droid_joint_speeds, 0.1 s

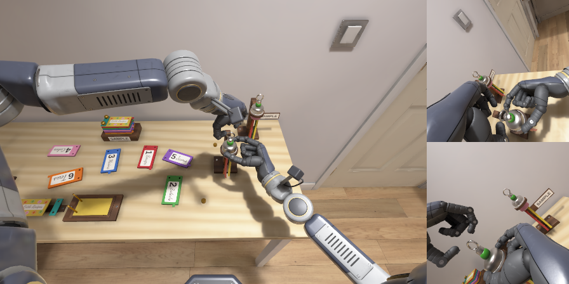R joints 92 34 -123 108 95 4 23, 481 -56 199, 37 93 0, 93 -37 0, 30, tips 17 15 125, 17 74 125, 7 45 63, -10 43 56, -22 42 51. L joints 23 105 -93 95 86 -52 31, 485 -45 262, 1 0 -100, -67 74 0, 17, tips 17 -24 106, 17 -69 108, 6 -43 74, -10 -40 66, -21 -39 60. Torso joints 558. Base. Head 0 49. Camera 111 -1 656, 65 0 -76, 0 -100 0

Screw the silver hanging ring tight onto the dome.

[-0.27, 0.22, 0.06, 0.05, 0.49, 0.24, -0.29, 0.58, 0.000, 0.000, 0.000, -0.001, 0.016, 0.000, 0.000, 0.003, 0.018, 0.000, -0.007, 0.022, 0.000, -0.001, 0.011, 0.51, 0.12, 0.26, 0.34, 0.25, -0.10, -0.19, 0.83, 0.000, 0.000, 0.000, 0.000, 0.000, 0.000, 0.000, 0.000, 0.000, 0.000, 0.000, 0.000, 0.000, 0.000, 0.000, -0.013, 0.000, 0.000, 0.00, 0.00, 0.00]
